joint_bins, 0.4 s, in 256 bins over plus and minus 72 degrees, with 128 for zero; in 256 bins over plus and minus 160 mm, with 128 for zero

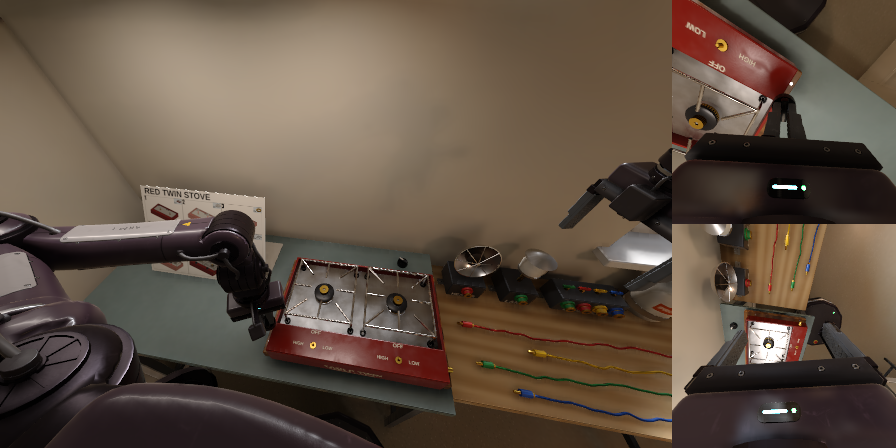R joints 154 31 -147 96 -74 49 -162, 489 -271 417, 0 0 -100, -90 -44 0, 110. L joints 67 80 -83 139 -83 -14 6, 286 275 134, 0 0 -100, -61 79 0, 9. Torso joints 781. Base. Camera 131 31 695, 66 26 -70, 36 -93 0

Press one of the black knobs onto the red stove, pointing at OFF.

128 128 128 128 128 128 128 255 161 81 94 127 132 129 136 0 127 128 128 128
